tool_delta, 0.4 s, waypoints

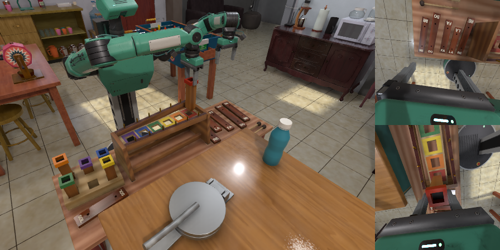R 26 434 899, 0 100 0, -62 0 79, 48. L 225 421 1148, 0 100 0, -83 0 -55, 110. Base. Camera 800, 1 62 79, 100 -2 0

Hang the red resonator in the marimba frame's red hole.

R506503611500500500492 L500500500 B500500500
